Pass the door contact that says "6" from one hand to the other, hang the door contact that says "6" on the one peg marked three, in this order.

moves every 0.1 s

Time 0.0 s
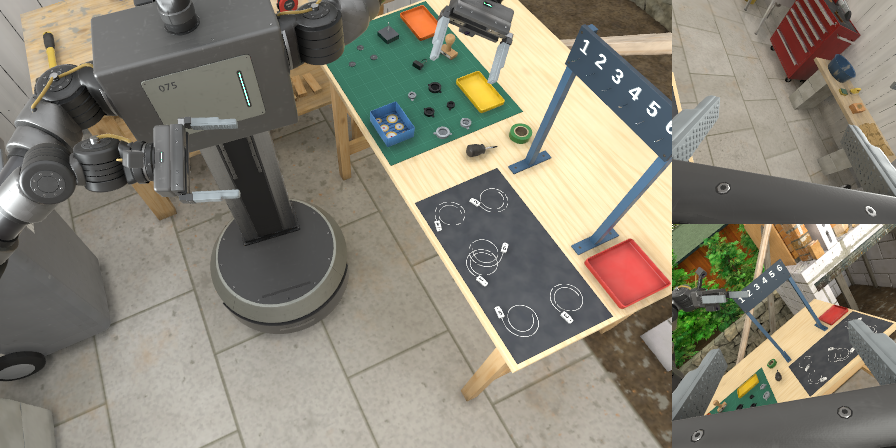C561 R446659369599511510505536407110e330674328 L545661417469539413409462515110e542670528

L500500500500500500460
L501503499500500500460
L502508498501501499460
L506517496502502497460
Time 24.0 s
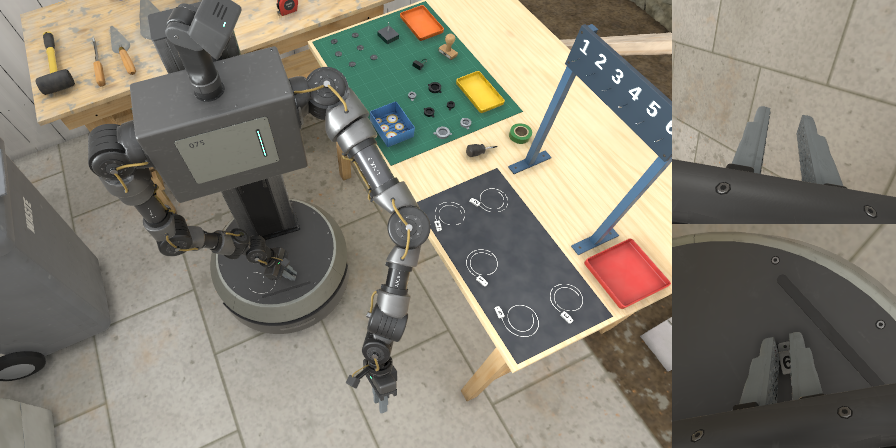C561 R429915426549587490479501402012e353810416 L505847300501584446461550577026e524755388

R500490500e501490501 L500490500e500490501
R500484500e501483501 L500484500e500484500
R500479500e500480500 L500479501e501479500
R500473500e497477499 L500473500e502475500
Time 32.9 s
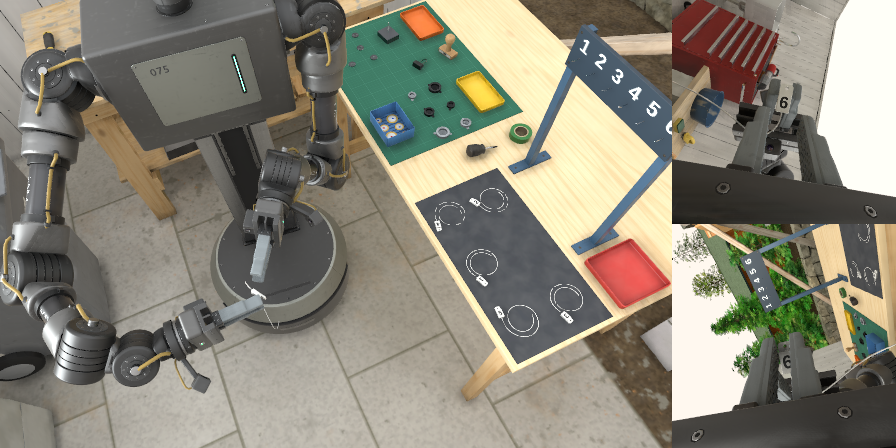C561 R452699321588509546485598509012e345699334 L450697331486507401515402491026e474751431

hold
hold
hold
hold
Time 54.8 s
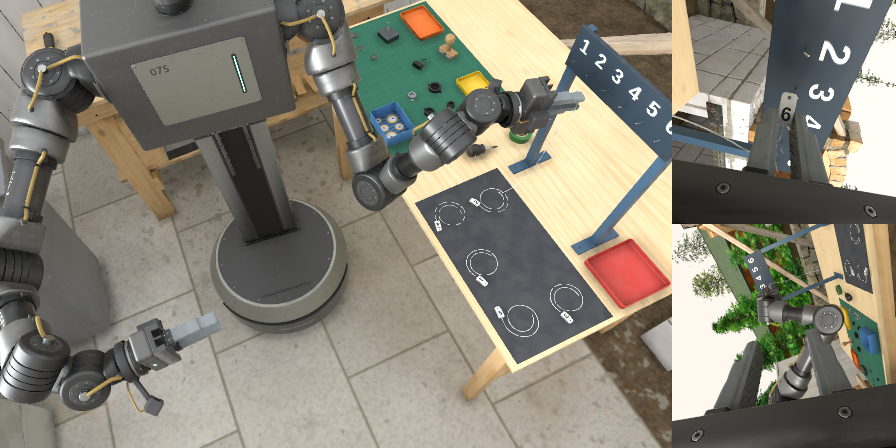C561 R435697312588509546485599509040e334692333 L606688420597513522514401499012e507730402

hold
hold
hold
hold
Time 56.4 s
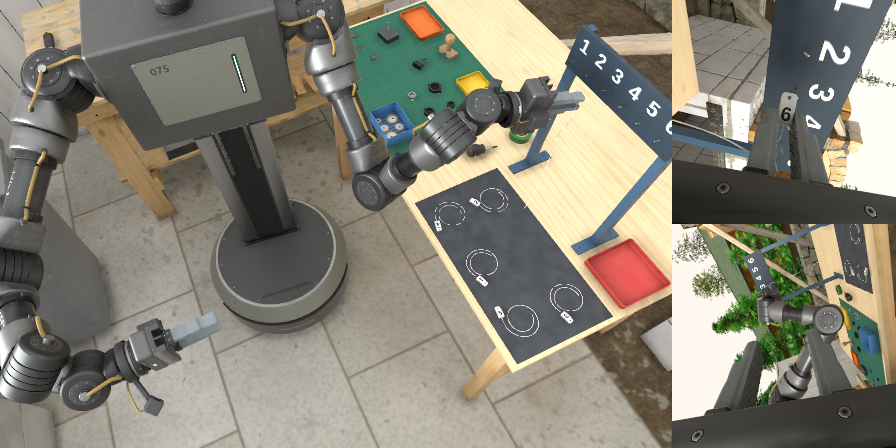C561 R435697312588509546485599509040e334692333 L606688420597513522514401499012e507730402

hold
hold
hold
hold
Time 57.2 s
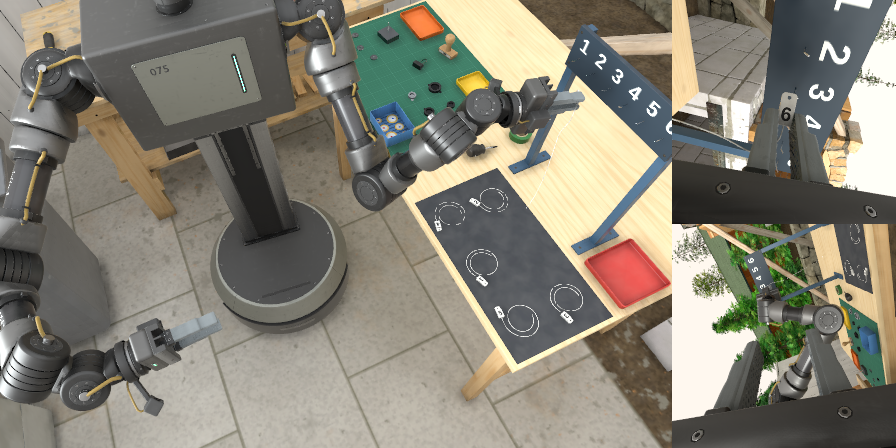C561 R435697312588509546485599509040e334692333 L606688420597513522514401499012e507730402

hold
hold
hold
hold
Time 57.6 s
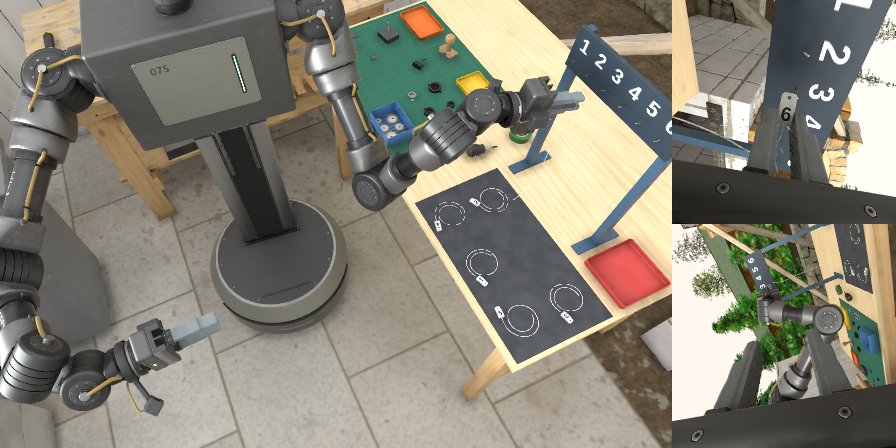C561 R435697312588509546485599509040e334692333 L606688420597513522514401499012e507730402

hold
hold
hold
hold
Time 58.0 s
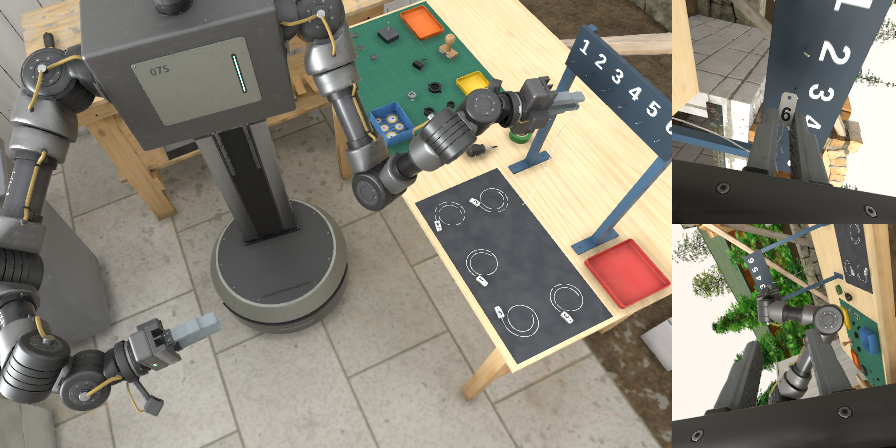C561 R435697312588509546485599509040e334692333 L606688420597513522514401499012e507730402

hold
hold
hold
hold
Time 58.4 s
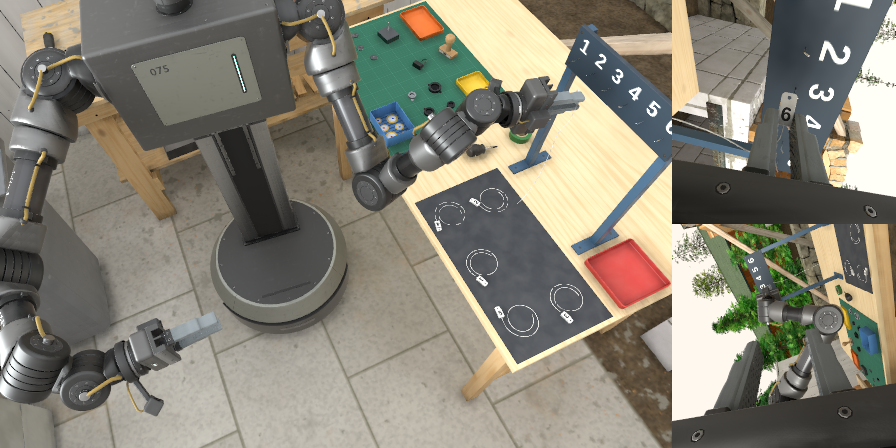C561 R435697312588509546485599509040e334692333 L606688420597513522514401499012e507730402

hold
hold
hold
hold
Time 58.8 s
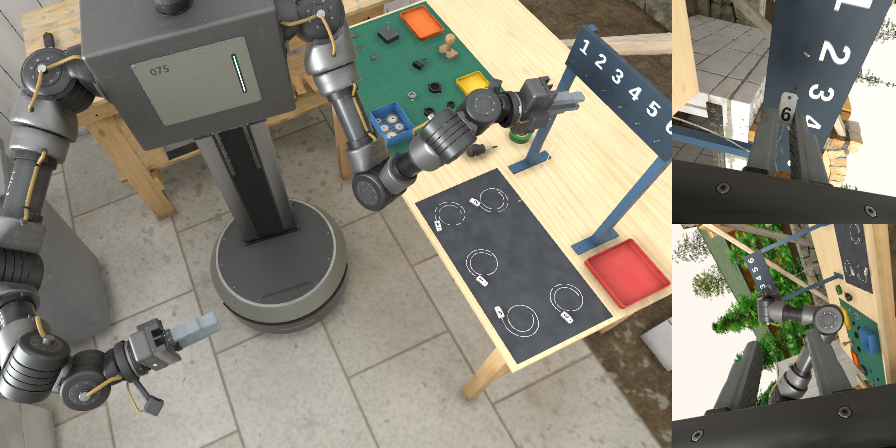C561 R435697312588509546485599509040e334692333 L606688420597513522514401499012e507730402

hold
hold
hold
L501499500501499501500
L501500499502497502500
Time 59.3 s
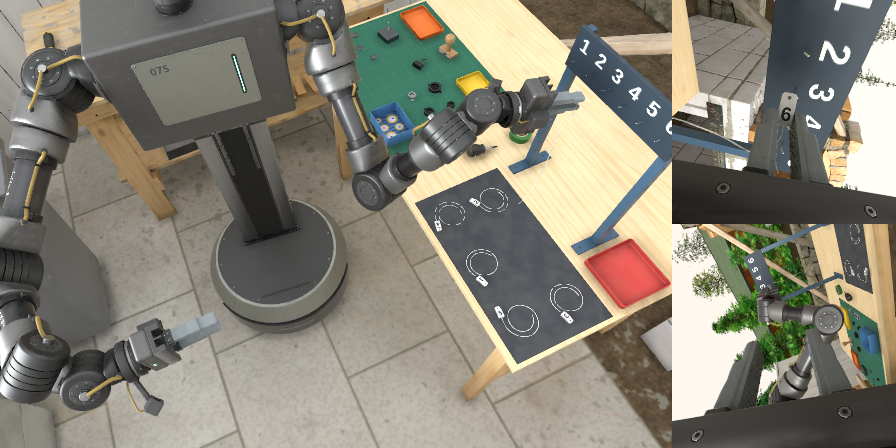C561 R435697312588509546485599509040e334692333 L606688420597513522514401499012e507729402

L502500499504494504500
L503500499505491506500e498481478
L505500498507488508500e497472470
L506501497507487509500e500470472
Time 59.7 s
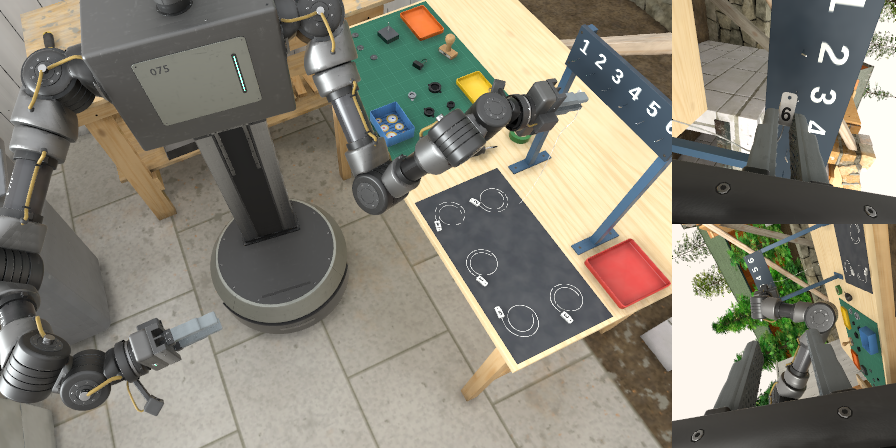C561 R435697312588509546485599509040e334692333 L608688419592519533522402495012e507722394

L506500497508486509500e505470477
L506499498508485510500e507468479
L505500499509485510500e506465478
L505499498508485510500e506462478
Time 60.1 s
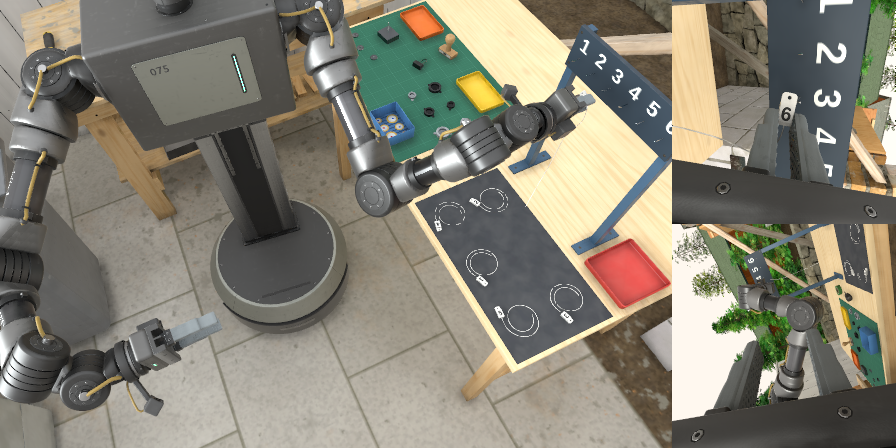C561 R435697312588509546485599509040e334692333 L610688418583525550534406490012e510710386

L504500497508485510500e507462481
L504498497508485510500e511463486
L504499498508487509500e513465489
L504499499506489507500e511468491
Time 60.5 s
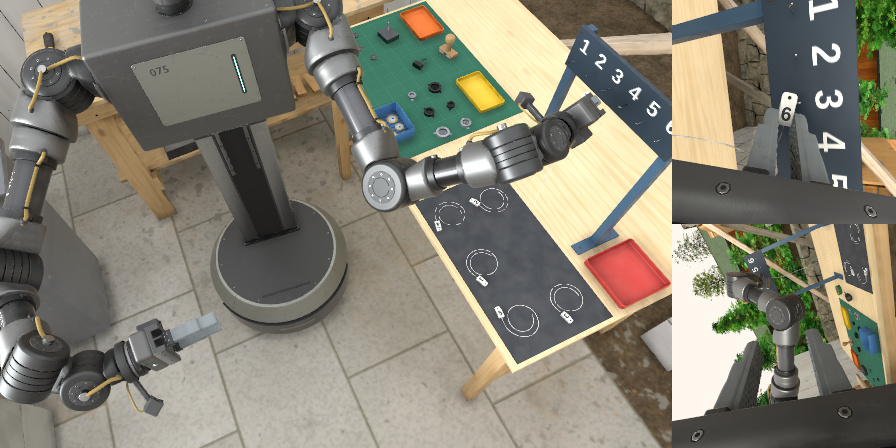C561 R435697312588509546485599509040e334692333 L612687417565528570550414488012e514696380

L503499498504493505500e507476494
L501499498502496503500
L500500499501498502500
L500500500
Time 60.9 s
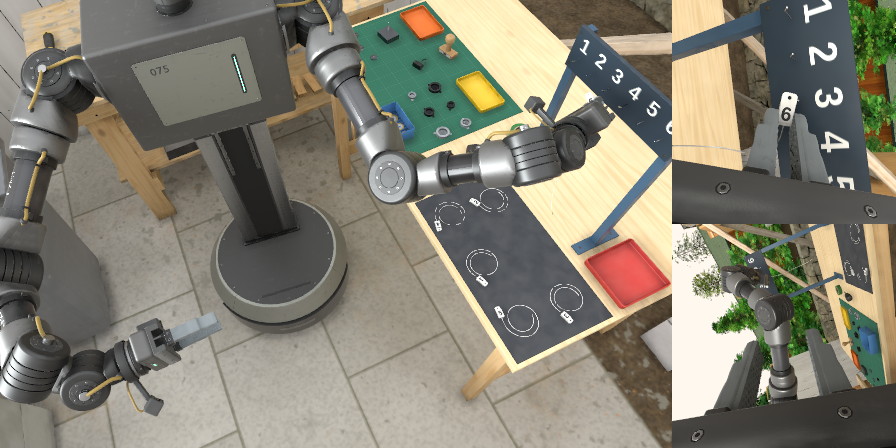C561 R435697312588509546485599509040e334692333 L612687416559529576555417489012e516689378

hold
hold
hold
hold
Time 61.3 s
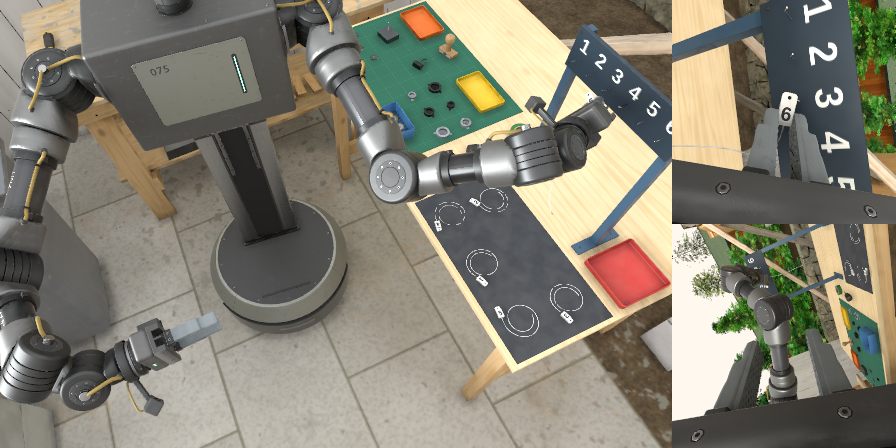C561 R435697312588509546485598509040e334692333 L613687417558529576555417489012e516689378

hold
hold
hold
hold
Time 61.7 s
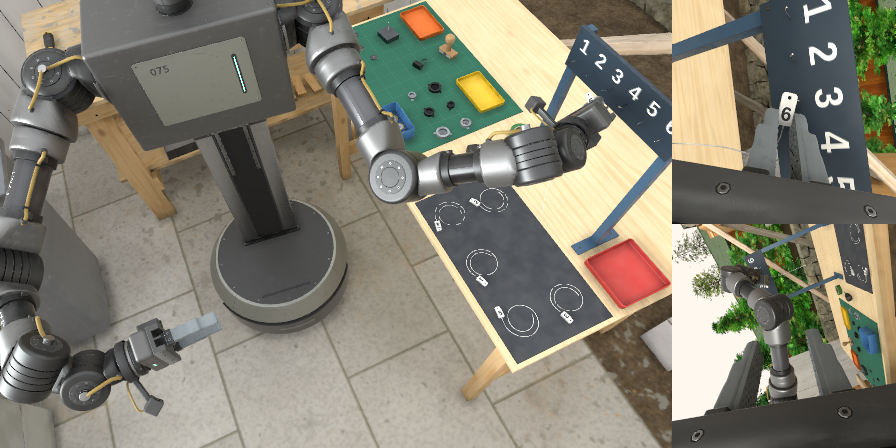C561 R435697312588509546485599509040e334692333 L613687417559529576555417489012e516689378

hold
hold
hold
L501499501499500500500
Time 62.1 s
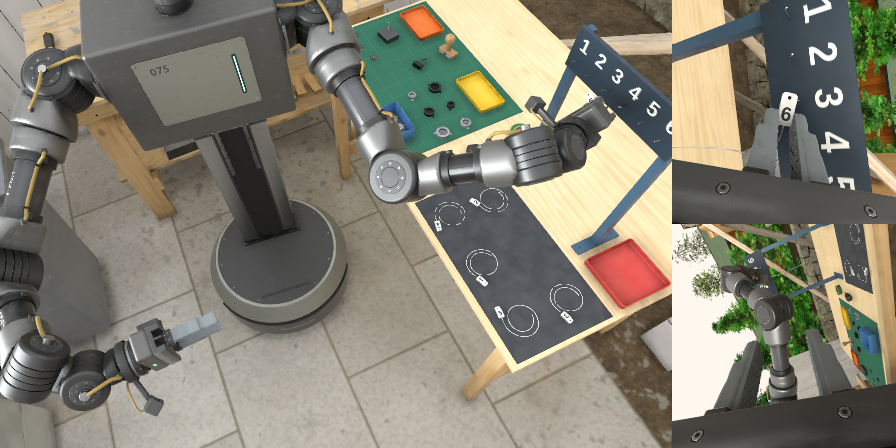C561 R435697312588509546485599509040e334692333 L612687416559529576555417489012e516689378

L503498501498501501500
L506497502496502502500
L507496502495503503500
L509498503495502502500
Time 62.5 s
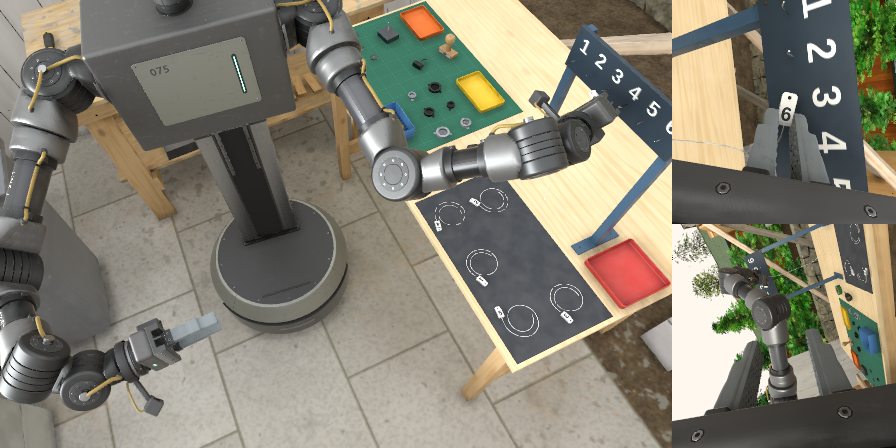C561 R435697312588509546485599509040e334692333 L614686417559533573557418491012e518686378

L509500503496502502500
L509502504498501501500
L507502503
L505502502
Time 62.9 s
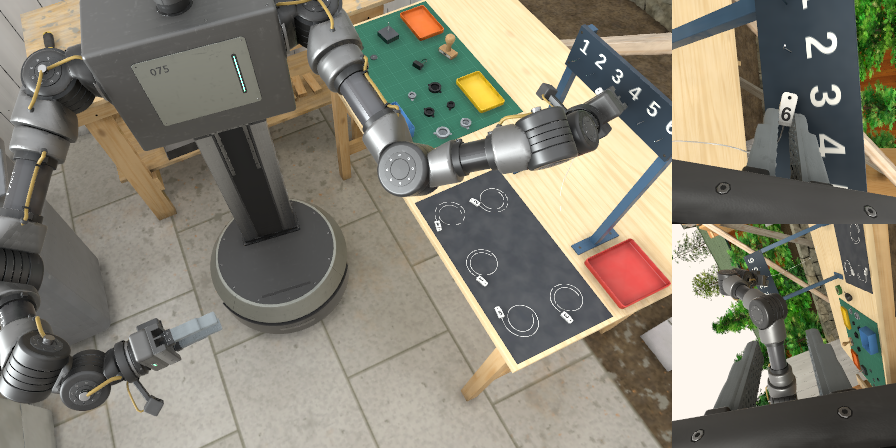C561 R435697312588509546485599509040e334692333 L618687418560537571558419493012e521684379

L503501501
hold
hold
hold
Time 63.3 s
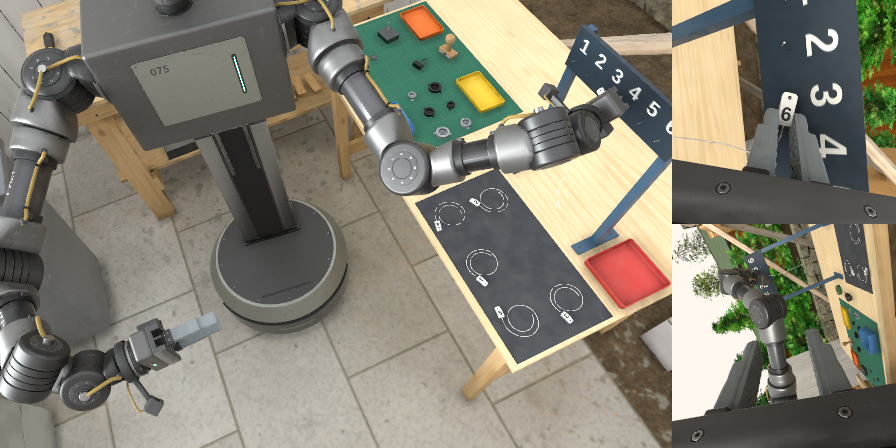C561 R435697312588509546485599509040e334692333 L618687419560537571558419493012e521684379

hold
hold
hold
hold
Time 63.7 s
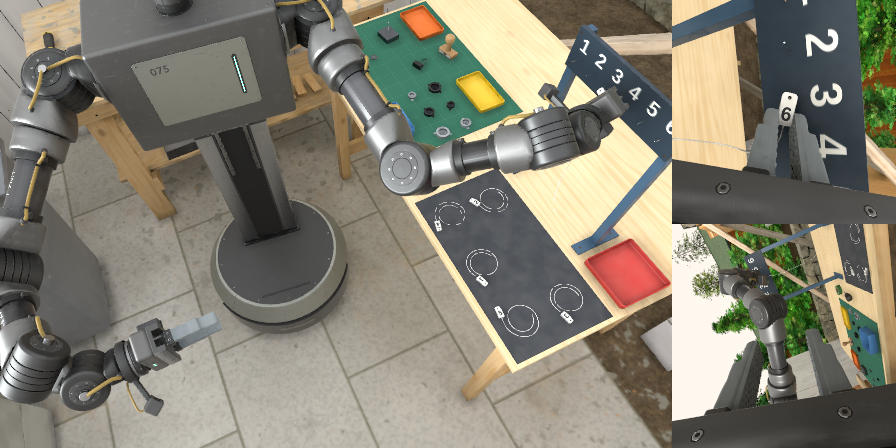C561 R435697312588509546485598509040e334692333 L618687419560537571558419493012e521684379

hold
hold
hold
hold
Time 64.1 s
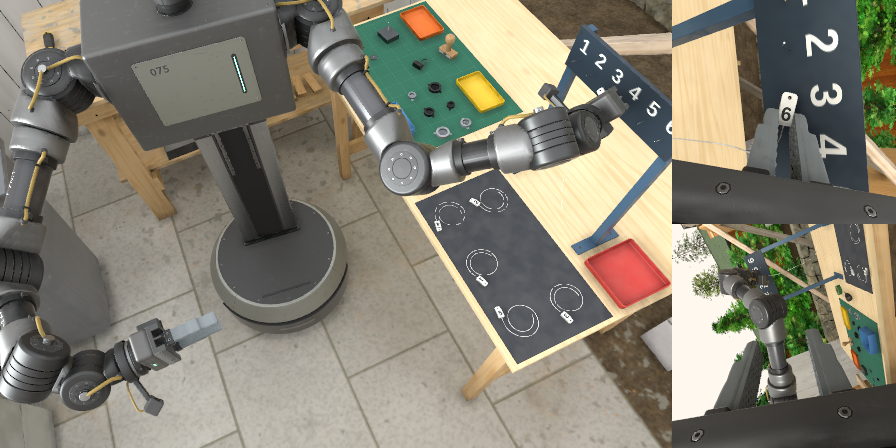C561 R435697312588509546485599509040e334692333 L618687419560537571558419493012e521684379

hold
hold
hold
hold
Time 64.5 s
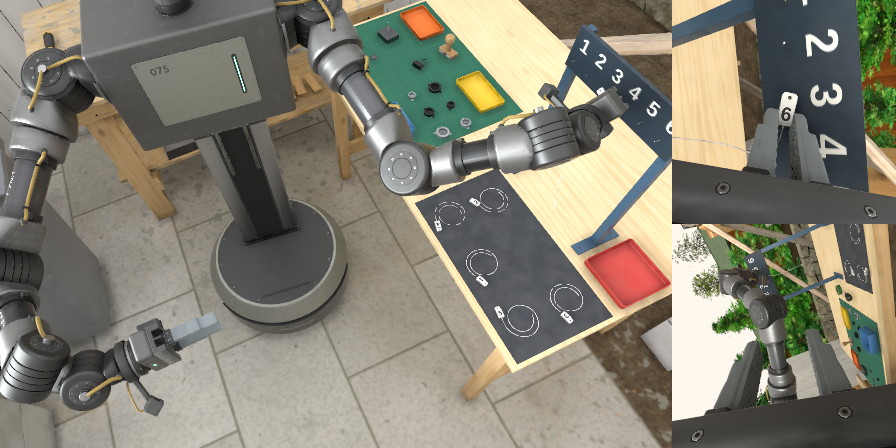C561 R435697312588509546485599509040e334692333 L618687419560537571558419493012e521684379

hold
hold
hold
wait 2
L501500501
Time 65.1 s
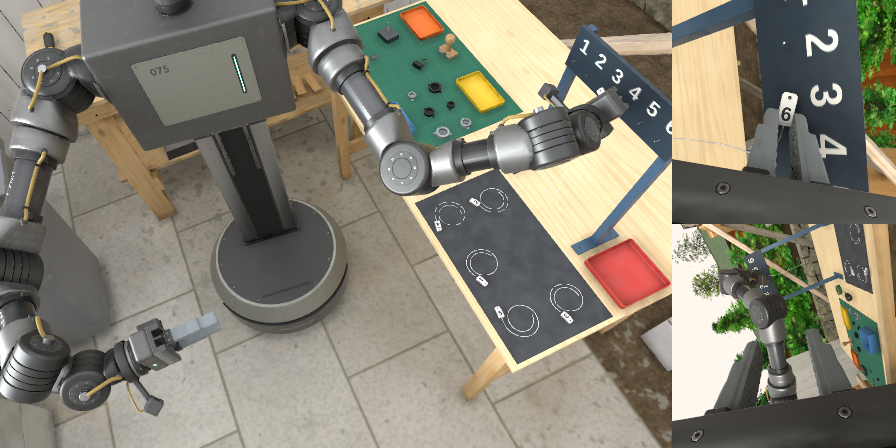C561 R435697312588509546485599509040e334692333 L618687419560537571558419493012e521684379

L502501501
L503501501
L503501501
L503502502
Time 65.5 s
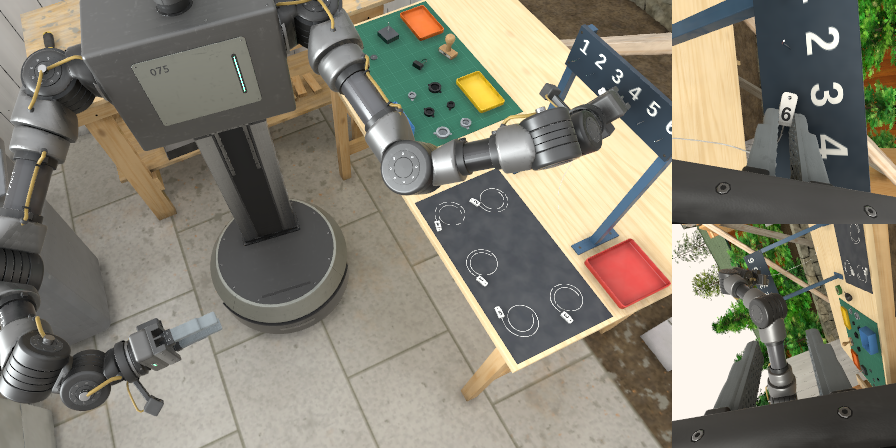C561 R435697312588509546485599509040e334692333 L619687419560537571558419493012e522684380

L503502502
L503502502
L503502501501500499500
L502502501503501496500
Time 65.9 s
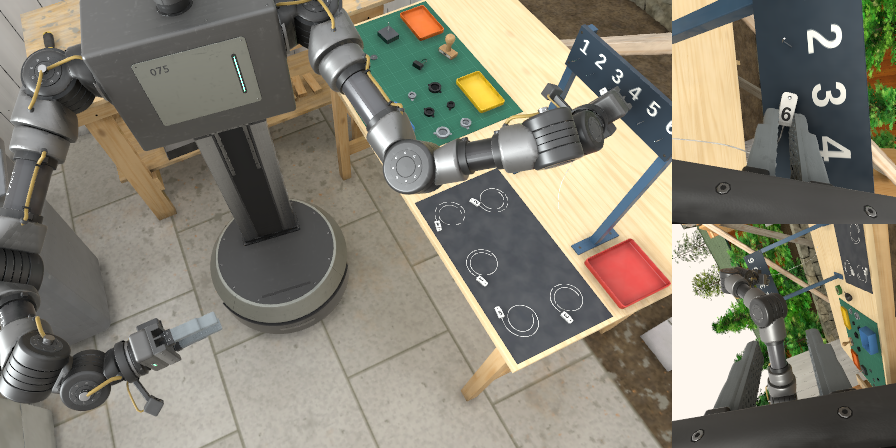C561 R435697312588509546485599509040e334692333 L621688420560536571558419493012e523685380

L502502501506502493500
L502501501507503490500
L502501501508503489500
L502501501509503490500
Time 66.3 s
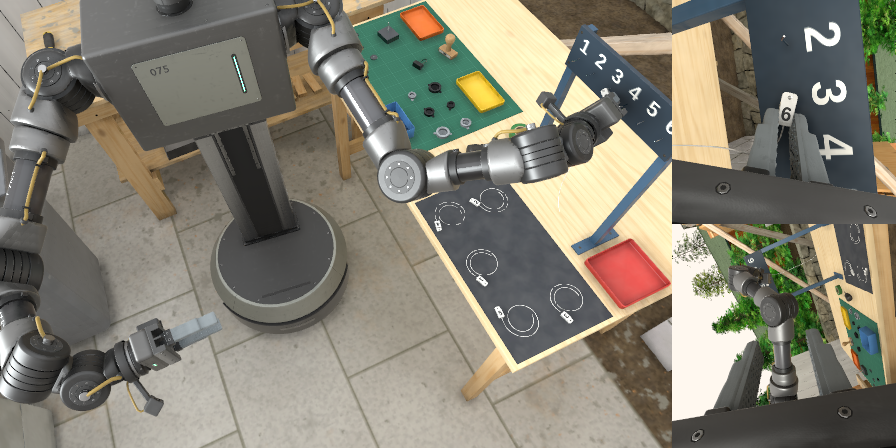C561 R435697312588509546485598509040e334692333 L621689420566523572548414484012e520695382

L501501501511504491500
L501501501511504493500
L501501501511504493500
L501501501509502495500
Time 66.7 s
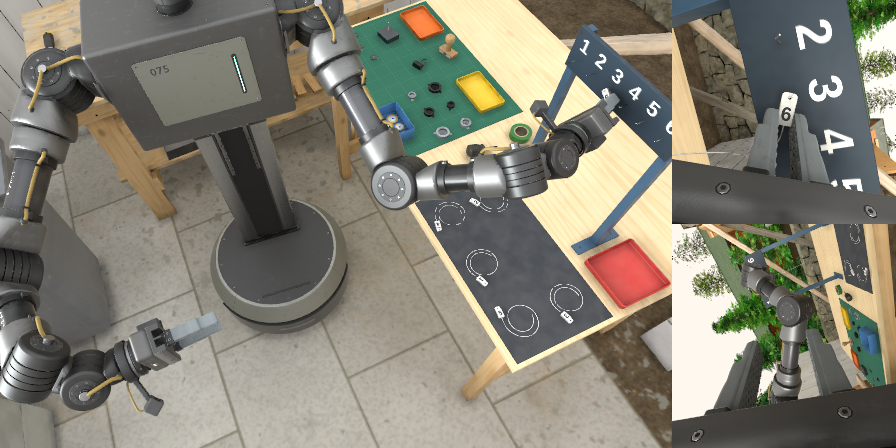C561 R435697312588509546485598509040e334692333 L622689420571506570538413469012e517707387

L501501501506501496500
L501500500503501498500
hold
L500500500
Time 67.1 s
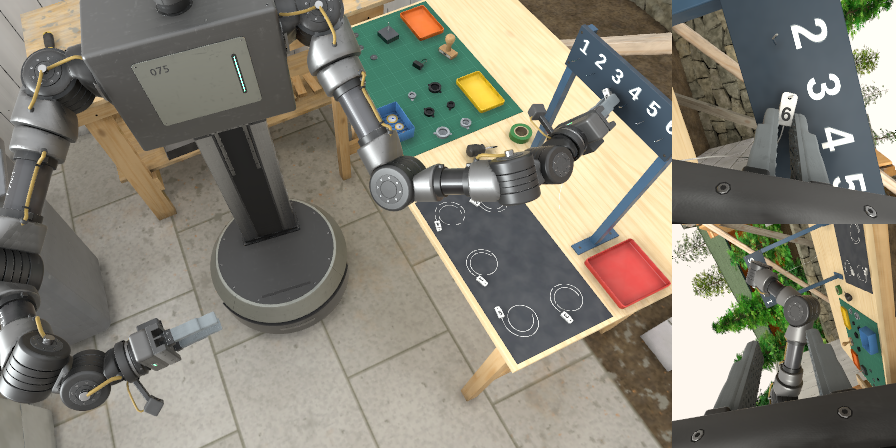C561 R435697312588509546485599509040e334692333 L622689421572499569534413463012e517711390

hold
hold
hold
hold
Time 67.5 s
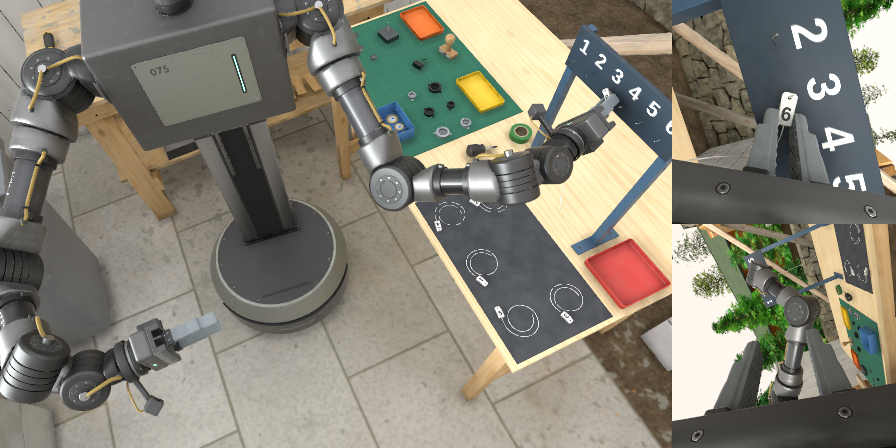C561 R435697312588509546485599509040e334692333 L622689421572499569534413463012e517711390

hold
hold
hold
hold
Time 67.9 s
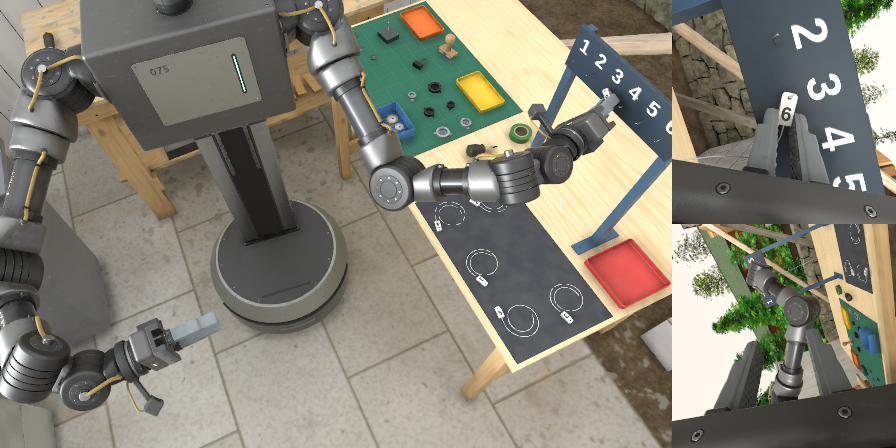C561 R435697312588509546485599509040e334692333 L622689421572499569534413463012e517711390

hold
hold
hold
hold
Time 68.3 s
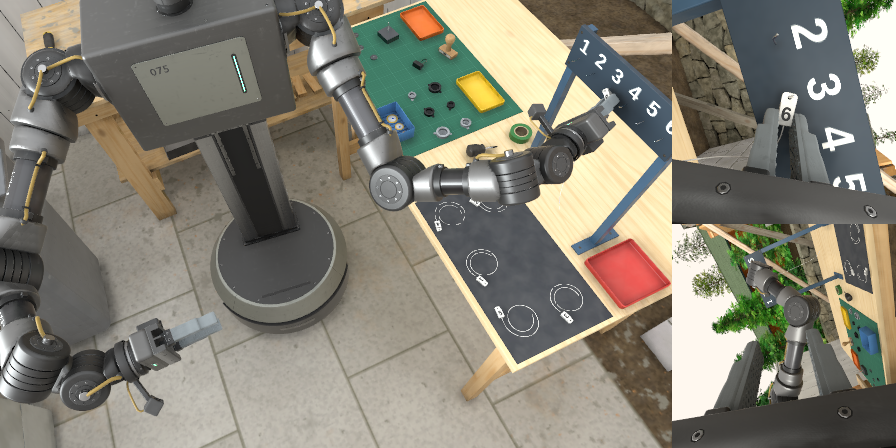C561 R435697312588509546485599509040e334692333 L622689421572499569534413463012e517711390

hold
hold
hold
hold
